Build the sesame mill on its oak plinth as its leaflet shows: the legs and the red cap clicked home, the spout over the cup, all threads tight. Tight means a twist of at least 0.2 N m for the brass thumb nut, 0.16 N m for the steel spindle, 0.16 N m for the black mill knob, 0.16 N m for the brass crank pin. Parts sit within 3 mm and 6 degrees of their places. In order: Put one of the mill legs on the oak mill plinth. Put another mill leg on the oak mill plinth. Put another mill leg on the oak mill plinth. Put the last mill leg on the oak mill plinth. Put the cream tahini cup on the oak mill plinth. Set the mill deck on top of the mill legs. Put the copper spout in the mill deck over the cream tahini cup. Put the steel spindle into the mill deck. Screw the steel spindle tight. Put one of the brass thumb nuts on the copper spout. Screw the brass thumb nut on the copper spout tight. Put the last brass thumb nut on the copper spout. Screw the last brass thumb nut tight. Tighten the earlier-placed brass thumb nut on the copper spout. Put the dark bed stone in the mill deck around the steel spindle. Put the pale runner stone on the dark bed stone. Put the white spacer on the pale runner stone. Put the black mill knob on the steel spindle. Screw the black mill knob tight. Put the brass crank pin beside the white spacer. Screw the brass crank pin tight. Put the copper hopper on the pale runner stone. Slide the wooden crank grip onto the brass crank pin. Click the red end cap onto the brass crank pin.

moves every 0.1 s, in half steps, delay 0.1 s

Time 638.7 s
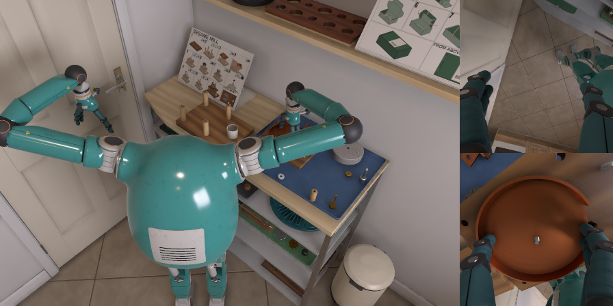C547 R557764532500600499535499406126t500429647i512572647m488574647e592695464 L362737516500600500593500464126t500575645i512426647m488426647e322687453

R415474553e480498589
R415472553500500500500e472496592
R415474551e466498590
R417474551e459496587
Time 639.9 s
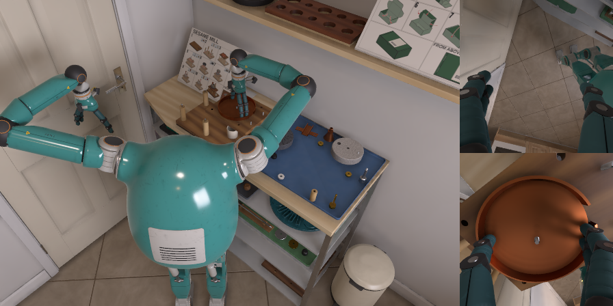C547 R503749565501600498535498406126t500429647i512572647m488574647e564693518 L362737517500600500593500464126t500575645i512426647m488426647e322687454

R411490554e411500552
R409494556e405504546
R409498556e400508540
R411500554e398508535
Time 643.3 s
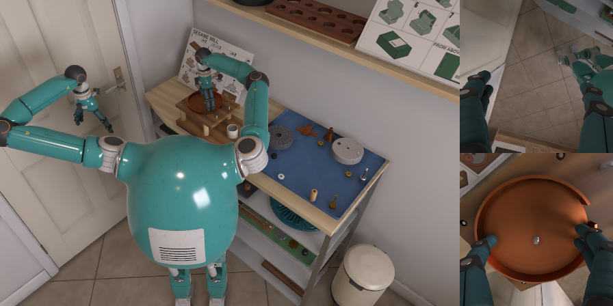C547 R468761587501600499535499406112t500433645i512562646m488563646e523702537 L362737516500600500593500464126t500575645i512426647m488426647e322687454

R500492500t500508500i500488500m500487500
R500480500t500507500i500488500m500487500
R504468500500502500500t500506500i500488500m500487500
R520454499500512500500t500507500i500488500m500487500
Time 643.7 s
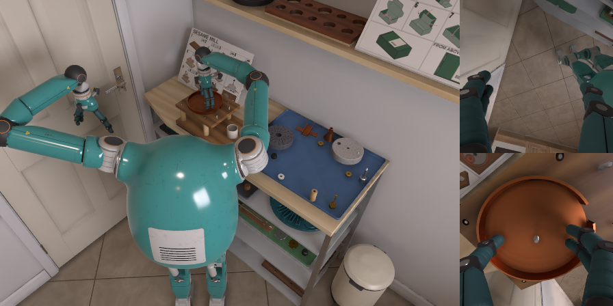C547 R468760587501600499535499406089t500443645i512549647m488550646e523701537 L362737517500600500593500464126t500575645i512426647m488426647e322687454

R542446497500524500500t500508500i500488500m500488500
R574458493500540500500t500510500i500488500m500488500
R602476490500558500500t500510500i500490500m500494500
R620498488500568500500t500510500i500495500m500495500
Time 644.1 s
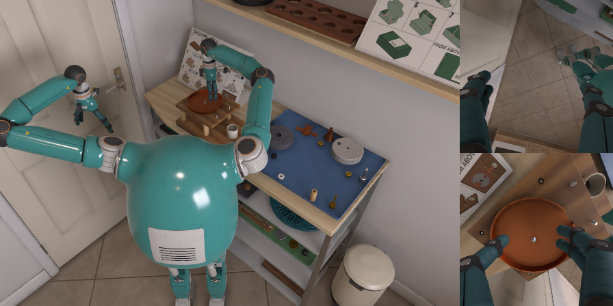C547 R477750586501600499518499402067t500452646i512536647m488536646e530696534 L362737516500600500593500464126t500575645i512426647m488426647e322687453

R625510488500570500500t500510500i500496500m500496500
R625520486500570500500t500512500i500498500e593496456
R625524486500572500500t500505499i500494499m500495499e585498452
R625526486500572500500t500516496i500486497m500485497e577504453
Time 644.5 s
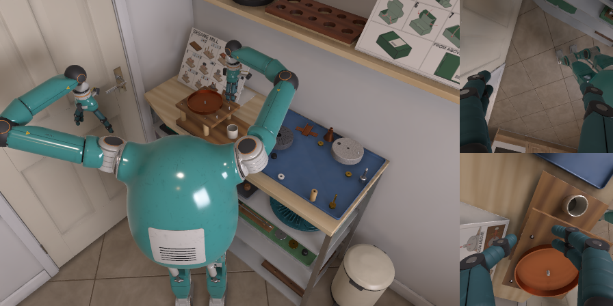C547 R503752584500600500468500405049t500464646i512530647m488530646e552694526 L362737516500600500593500464126t500575645i512426647m488426647e322687453

R625532488500570500500t500501500i500499500m500499500e571508451
R625538488498570500500t500511498i500495499m500494499
R623538488500570498500t500497502i500508502m500507502
R623538486500572498500t500498501i500506501
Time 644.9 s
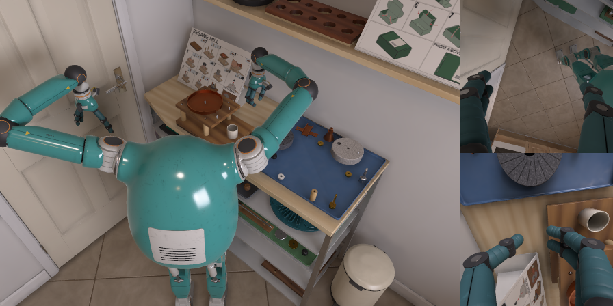C547 R530758581499600500424499435034t500472644i512523646m488524646e567696515 L362737516500600500593500464126t500575645i512426647m488426647e322687453

R623538486500572500500
R625540488500570500500
R625540488500570498500
R623538488500570498500
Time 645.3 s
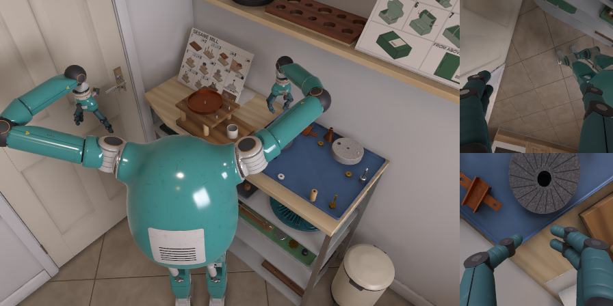C547 R557767578499600500402499483041t500471645i512529647m488528647e577700506 L362737516500600500593500464126t500575645i512426647m488426647e322687453

R623538486500570500500
R613540487500564500500e513514487
R598540490500556498500
R564534496500538498500
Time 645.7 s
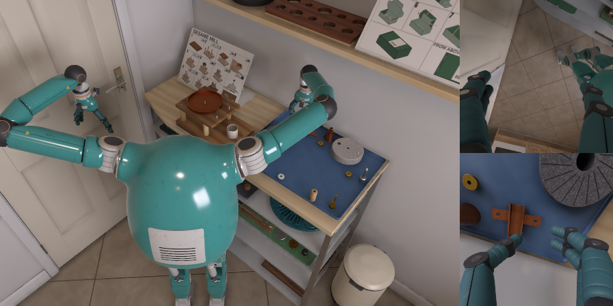C547 R583775575499600500406499533041t500470645i512529647m488528647e581703502 L362737516500600500593500464126t500575645i512426647m488426647e322687453

R534524498500520498500
R512512499
R504504498
R500500500502500500500
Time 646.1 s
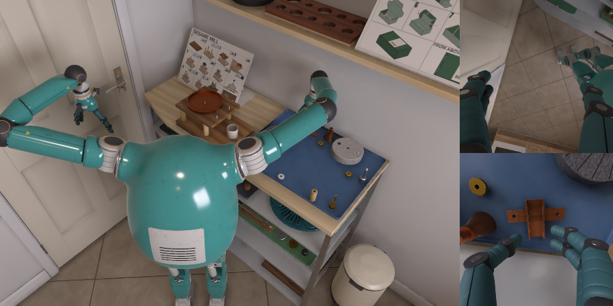C547 R592781574500600500414500550041t500470645i512529647m488528647e582706502 L362737516500600500593500464126t500575645i512426647m488426647e322687453

R500500500
R500500500500500500500
R500502500
R498510500
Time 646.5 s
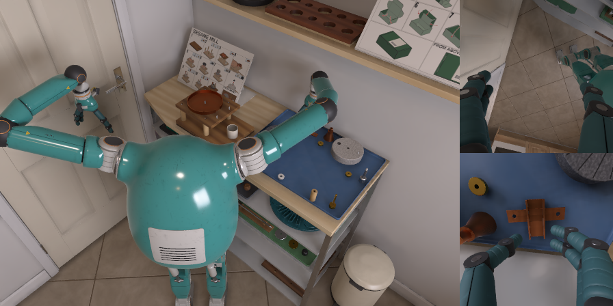C547 R593781574500600500414500551041t500470645i512529647m488528647e582706502 L362737516500600500593500464126t500575645i512426647m488426647e322687453

R500520500
R500534500
R500542502
R500538500
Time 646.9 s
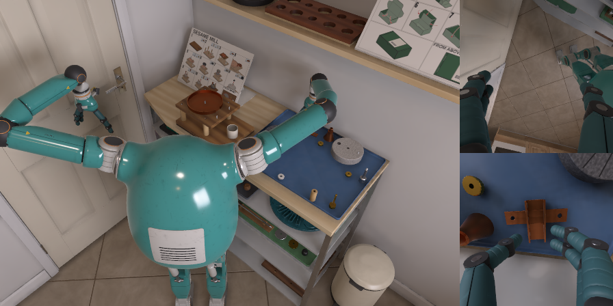C547 R593785574500600500414500551041t500470645i512529647m488528647e582708502 L362737516500600500593500464126t500575645i512426647m488426647e322687453

R500524500
R500510500
hold
hold
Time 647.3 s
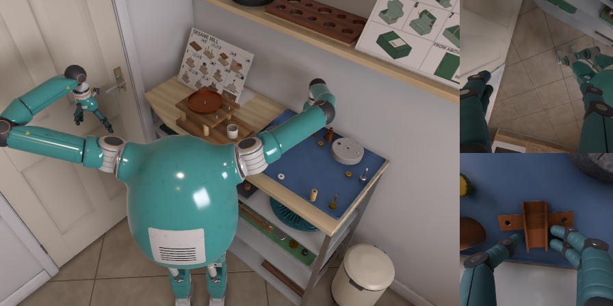C547 R592791574500600500414500550041t500470645i512529646m488528647e582710503 L362737516500600500593500464126t500575645i512426647m488426647e322687453

R500502500
Rt500504500i500496500m500495499
hold
Rt500504500i500496500m500495500
R502502500t500504500i500496500m500496500
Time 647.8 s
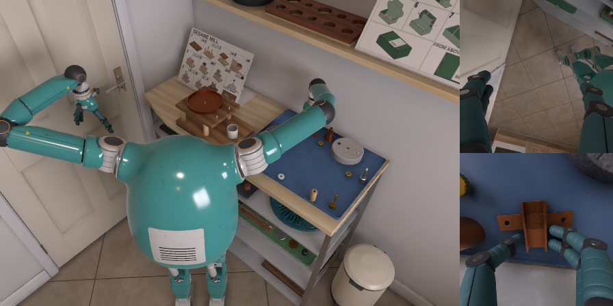C547 R592791574500600500414500550035t500474645i512527646m488525646e582710503 L362737516500600500593500464126t500575645i512426647m488426647e322687453

Rt500504500i500496500m500496500
Rt500504500i500496500m500495500
Rt500499500i500496500m500501500
Ri500496501
Rt500501500i500501501m500499500
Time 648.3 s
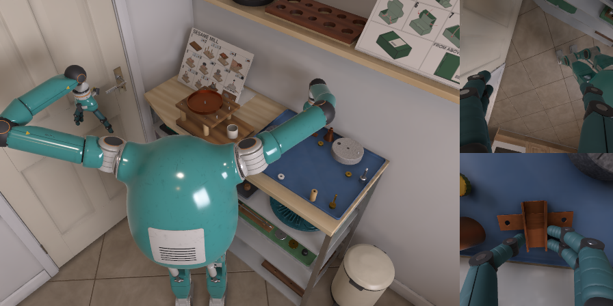C547 R592791574500600500414500550030t500475646i512523646m488523647e582710503 L362737516500600500593500464126t500575645i512426647m488426647e322687453

Rt500509498i500495499m500492498
Rt500518494i500489496m500486496
Rt500522491i500484494m500482494
R500500500
R498488500500498500500i500484495
R494470500500492500500
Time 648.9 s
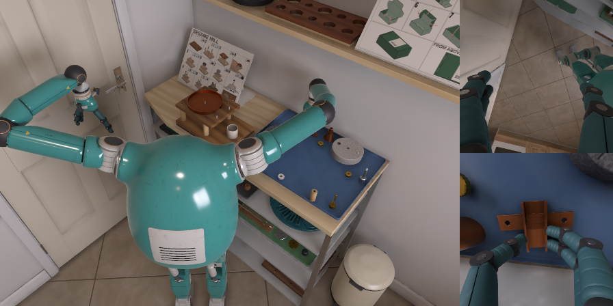C547 R592791574500600500414500550026t500478645i512521646m488521646e582710503 L362737516500600500593500464126t500575645i512426647m488426647e322687453

R480444499500472500500
R462428496500452500500
R445434493500432500500
R435452492500416500500
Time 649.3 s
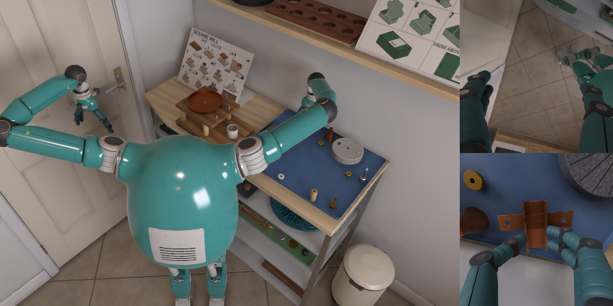C547 R588781574500600500406500533026t500478645i512521646m488521646e582706501 L362737516500600500593500464126t500575645i512426647m488426647e322687453

R431466492498410500500
R431472492498410500500
R430474494500410500500e494482500
R429474492500410500500
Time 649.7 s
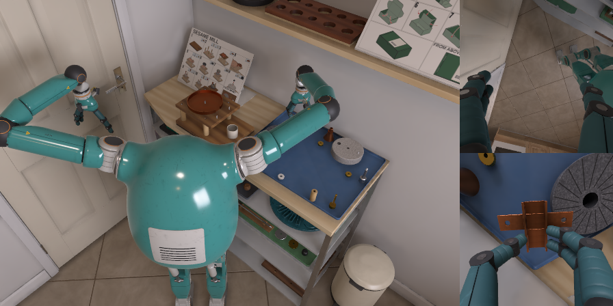C547 R574772572500600500405500469026t500478645i512521646m488521646e583702499 L362737516500600500593500464126t500575645i512426647m488426647e322687453

R429472492500410500500
R431478492498410500500
R432474494498410502500
R429474492498410502500
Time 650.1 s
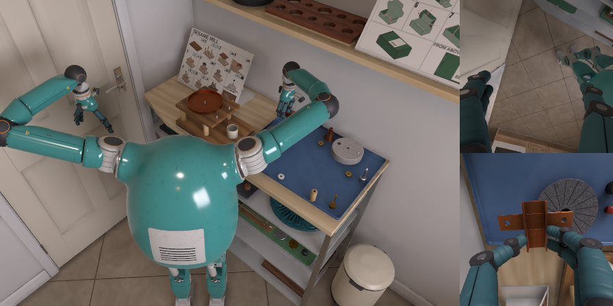C547 R559767571501600500444501417026t500478645i512521646m488521646e581699500 L362737516500600500593500464126t500575645i512426647m488426647e322687454

R429474490500410500500
R429474492500408500500e485488517
R431474492500410500500e481488521
R431474492498410500500e481490521
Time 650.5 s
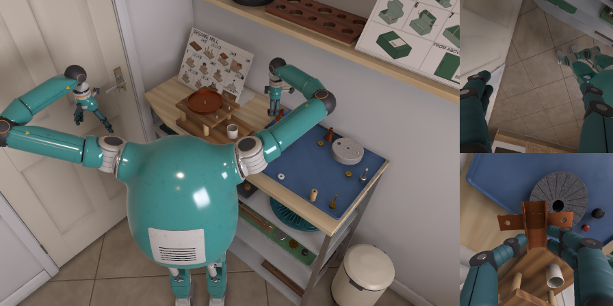C547 R544761569500600500509500400026t500478645i512521646m488521646e579697503 L362737516500600500593500464126t500575645i512426647m488426647e322687454

R429474492500410500500
R431476492500410500500
R431474490500410500500
R431474490498410502500
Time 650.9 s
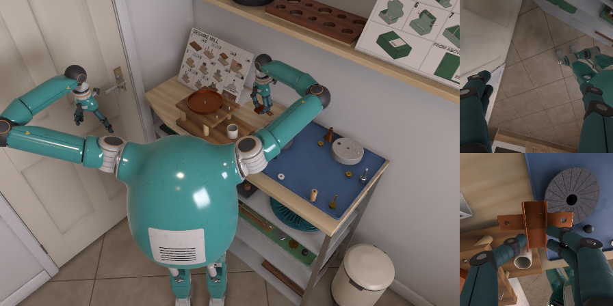C547 R529756567500600500569500427026t500478645i512521646m488521646e575696508 L362737516500600500593500464126t500575645i512426647m488426647e322687453

R429476492500410500500
R431478492500410500500e468492528
R431482492500408500500e466492528
R431488492500410502500e464498530
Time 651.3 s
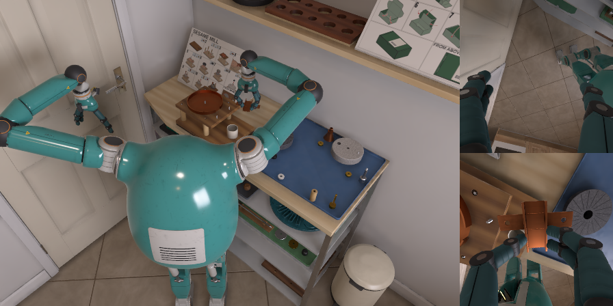C547 R514751566501600500599499486026t500478645i512521646m488521646e568695514 L362737516500600500593500464126t500575645i512426647m488426647e322687453

R431494492500410500500e464504532
R433496492500412500500e462504530
R441508492500424500500
R454518495500440502500
